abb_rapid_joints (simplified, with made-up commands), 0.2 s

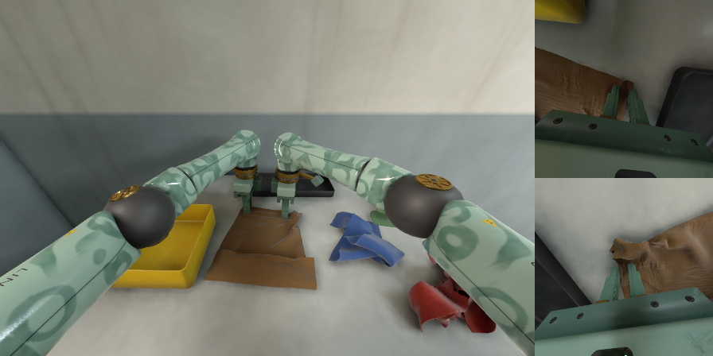R joints 107 3 -93 45 130 -109 -4, 656 -57 853, -4 1 -100, -99 15 4, 16. L joints 102 -4 -75 29 116 -118 -27, 676 64 853, -5 1 -100, 99 -15 -5, 17. Torso joints 188. Base. Head 0 32. Camera 226 0 1243, 85 0 -52, 0 -100 0
T_ROB_R: MoveAbsJ [106.7,2.9,-93.5,44.8,129.9,-109.1,-4.4], v10, fine, tool0;
T_ROB_R: g_MoveTo 16.3;
T_ROB_L: MoveAbsJ [101.7,-4.2,-75.3,28.8,115.8,-118.5,-26.6], v10, fine, tool0;
T_ROB_L: g_MoveTo 17.4;
Set_torso [188.4];
Set_base [0.0,0.0,0.0];
Set_head [0.0,31.6];

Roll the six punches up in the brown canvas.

T_ROB_R: MoveAbsJ [106.6,3.5,-93.6,46.2,129.7,-108.7,-3.8], v30, fine, tool0;
T_ROB_R: g_MoveTo 12.7;
T_ROB_L: MoveAbsJ [101.4,-3.5,-75.3,30.2,116.3,-119.2,-25.6], v30, fine, tool0;
T_ROB_L: g_MoveTo 12.5;
Set_base [-0.1,0.0,0.0];
Set_head [-0.1,31.6];
